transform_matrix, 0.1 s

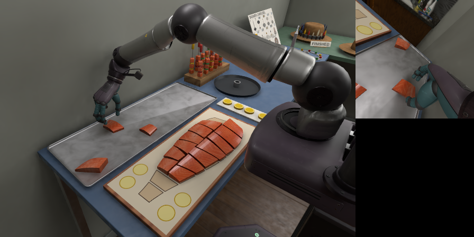R 680 169 57, 0 0 -100, -5 100 0, 53, tips 15 13 124, 24 80 126, 6 81 125, -10 40 66, -21 39 59. Base. Camera 21 580 571, 51 -64 -57, -77 -63 2
matrix: -0.999 -0.054 -0.001 0.680 -0.054 0.999 -0.001 0.169 0.001 -0.001 -1.000 0.057; gripper: 0.053; thumb: 0.015 0.013 0.124; index: 0.024 0.080 0.126; middle: 0.006 0.081 0.125; ring: -0.010 0.040 0.066; little: -0.021 0.039 0.059
base: 0.000 0.000 0.000

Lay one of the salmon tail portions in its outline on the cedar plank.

matrix: -0.999 -0.054 0.000 0.680 -0.054 0.999 -0.001 0.169 0.000 -0.001 -1.000 0.045; index: 0.024 0.081 0.126
